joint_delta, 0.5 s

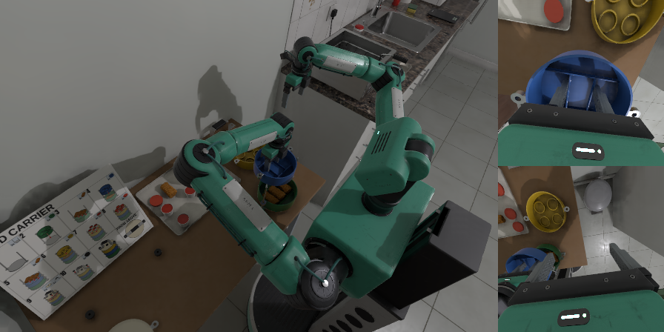R joints 114 60 -92 106 -73 105 -132, 525 -339 310, 0 0 -100, 0 -100 0, 110. L joints 111 3 -103 103 -72 74 -85, 433 -111 163, 0 0 -100, -2 -100 0, 48. Torso joints 570. Base. Camera 93 538 1034, 36 -52 -78, -76 -65 8

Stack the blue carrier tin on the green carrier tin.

L507499508545498493537490 B500500500
